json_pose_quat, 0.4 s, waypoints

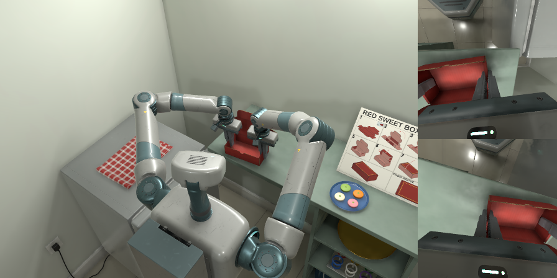R 615 99 28, 13 2 -99, -8 100 0, 6. L 602 276 27, 12 1 -99, -8 100 0, 5. Base. Camera -424 -481 1316, 54 47 -70, 58 -81 -9
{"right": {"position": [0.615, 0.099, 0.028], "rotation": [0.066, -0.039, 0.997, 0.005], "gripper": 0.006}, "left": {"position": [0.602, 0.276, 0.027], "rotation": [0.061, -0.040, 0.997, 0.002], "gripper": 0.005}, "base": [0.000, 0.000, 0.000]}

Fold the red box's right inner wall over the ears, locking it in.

{"right": {"position": [0.616, 0.099, 0.024], "rotation": [0.060, -0.039, 0.997, 0.004], "gripper": 0.024}, "left": {"position": [0.604, 0.276, 0.025], "rotation": [0.060, -0.036, 0.998, 0.001], "gripper": 0.022}}
